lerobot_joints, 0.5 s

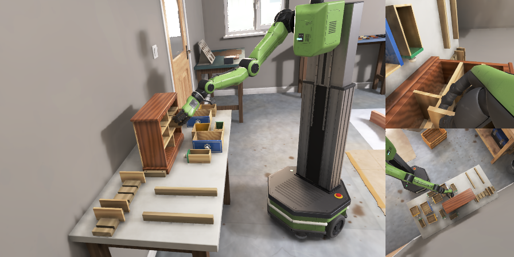R joints 50 -1 39 -32 -68, 799 -178 161, 55 -54 -64, 65 75 -8, 2, tips 16 35 124, 27 53 125, 3 52 125, -12 51 122. Torso joints 774. Base. Camera 1297 891 663, -43 -80 -42, -85 51 -11
{"j1.pos": 50.0, "j2.pos": -1.3, "j3.pos": 38.7, "j4.pos": -32.4, "j5.pos": -68.4, "grip.pos": 2, "thumb_x.pos": 16.3, "thumb_y.pos": 35.2, "thumb_z.pos": 124.2, "index_x.pos": 26.8, "index_y.pos": 52.6, "index_z.pos": 124.8, "middle_x.pos": 2.9, "middle_y.pos": 51.9, "middle_z.pos": 125.2, "ring_x.pos": -12.0, "ring_y.pos": 50.9, "ring_z.pos": 122.2, "t1.pos": 774.1, "forward.pos": 0.0, "left.pos": 0.0, "turn_left.pos": 0.0}

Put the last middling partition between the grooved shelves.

{"j1.pos": 48.9, "j2.pos": -1.5, "j3.pos": 40.9, "j4.pos": -33.5, "j5.pos": -68.4, "grip.pos": 14, "thumb_x.pos": 15.7, "thumb_y.pos": 28.2, "thumb_z.pos": 124.6, "index_x.pos": 26.8, "index_y.pos": 60.5, "index_z.pos": 125.0, "middle_x.pos": 3.0, "middle_y.pos": 60.5, "middle_z.pos": 125.3, "ring_x.pos": -12.1, "ring_y.pos": 57.9, "ring_z.pos": 121.7, "t1.pos": 774.0, "forward.pos": 0.3, "left.pos": 0.0, "turn_left.pos": 0.0}
